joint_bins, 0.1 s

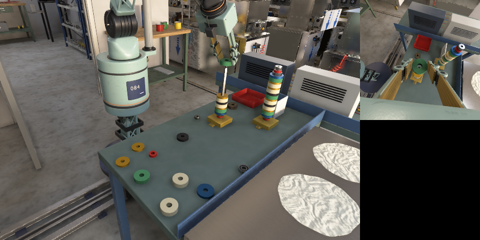R joints 4 27 116 42 55 45, 651 141 322, -10 56 -82, 99 17 0, 54. Torso joints 162. Camera 1252 -669 609, -63 58 -52, 67 74 2

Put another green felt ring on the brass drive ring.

128 129 129 129 126 126 66 128
